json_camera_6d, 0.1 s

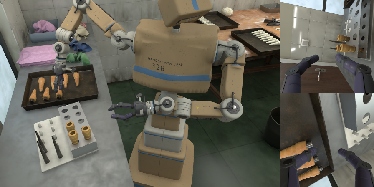R -473 -26 1226, -17 96 24, 3 25 -97, 48, tips 0 -33 146, 0 32 146. L -118 84 923, -99 13 0, 8 62 78, 37, tips 0 27 146, 0 -26 146. Base. Camera 863, 0 -77 -63
{"right": {"position": [-0.473, -0.026, 1.226], "rotation": [0.985, 0.159, 0.072, 0.031, 0.250, -0.968], "gripper": 0.048, "thumb": [0.000, -0.033, 0.146], "index": [0.000, 0.032, 0.146]}, "left": {"position": [-0.118, 0.084, 0.923], "rotation": [-0.102, -0.776, 0.622, 0.077, 0.618, 0.783], "gripper": 0.037, "thumb": [0.000, 0.027, 0.146], "index": [0.000, -0.026, 0.146]}, "base": [0.000, 0.000, 0.000]}

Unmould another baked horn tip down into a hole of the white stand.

{"right": {"position": [-0.473, -0.052, 1.263], "rotation": [0.970, 0.187, -0.154, -0.204, 0.285, -0.937], "gripper": 0.050, "thumb": [0.000, -0.034, 0.146], "index": [0.000, 0.032, 0.146]}, "left": {"position": [-0.121, 0.077, 0.927], "rotation": [-0.079, -0.696, 0.714, 0.097, 0.707, 0.700], "gripper": 0.037, "thumb": [0.000, 0.027, 0.146], "index": [0.000, -0.027, 0.146]}, "base": [0.000, 0.000, 0.000]}
